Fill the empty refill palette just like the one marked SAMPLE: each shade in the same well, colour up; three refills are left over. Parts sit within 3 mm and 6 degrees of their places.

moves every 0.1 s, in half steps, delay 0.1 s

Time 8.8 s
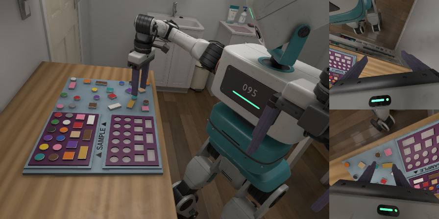C535 R492620444500600500459500409061e516575511 L568578314500600500555500417128e632532283

R535544520500518498500
R521528515500510498500 L500500500
R510514508500506500500
R504506504
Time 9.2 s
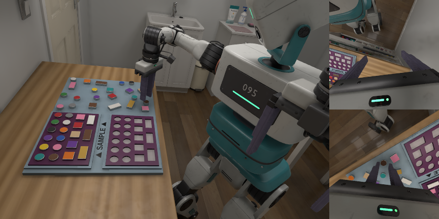C535 R500631449500600500446500416034e526580517 L568578314500600500555500417128e632532283

hold
hold
hold
R500514500e502508500
R502528500500502500500
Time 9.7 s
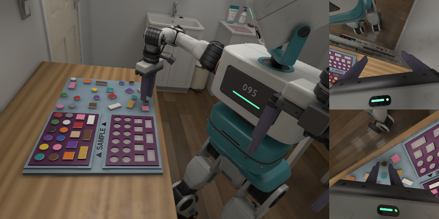C535 R500631449500600500445500416034e526581517 L568578314500600500555500417128e632532283

R500526500
R500516500500500500483
hold
hold
